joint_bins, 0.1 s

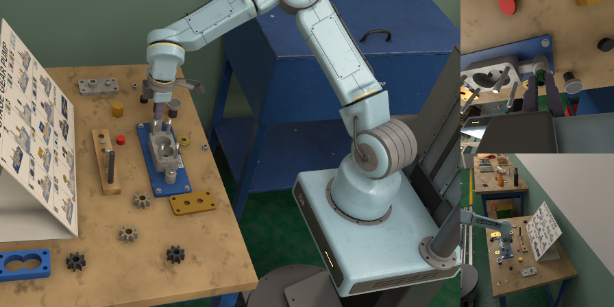R joints -111 -54 -123 98 -72 69 -12, 505 -299 75, 0 0 -100, 1 -100 0, 12. Torso joints 525. Camera 821 788 1071, -32 -65 -69, -94 28 17

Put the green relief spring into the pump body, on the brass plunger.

128 127 127 129 127 127 129 2 128
